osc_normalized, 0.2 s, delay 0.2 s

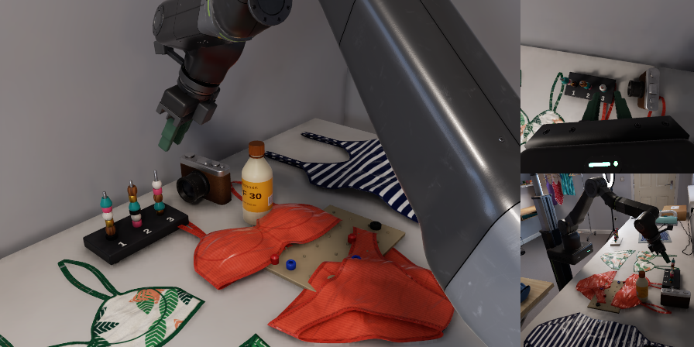R 829 -113 184, 45 21 -87, 42 -91 0, 26. Base. Camera 77 274 526, 70 -55 -45, -62 -78 -1

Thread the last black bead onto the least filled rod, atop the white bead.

[-0.195, -0.209, 0.050, 0.001, -0.005, -0.001, 0.48, 0.000, 0.000, 0.000]
